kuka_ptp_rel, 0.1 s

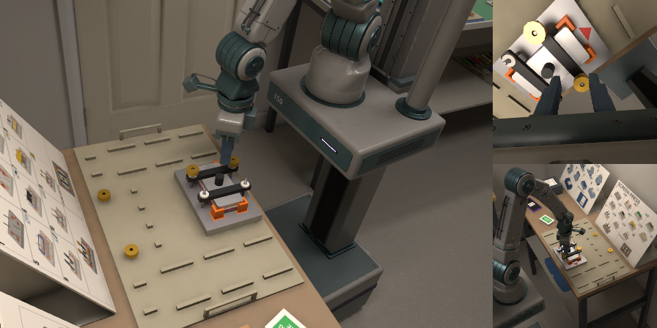R joints -23 22 -11 130 8 29 46, 423 85 106, -1 -1 -100, -65 -76 1, 35. Torso joints 549. Base. Camera 878 689 746, -49 -57 -66, -83 54 14

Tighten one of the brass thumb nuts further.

PTP_REL {A1 2.25, A2 0.24, A3 2.55, A4 -0.61, A5 -2.33, A6 0.21, A7 -8.59}
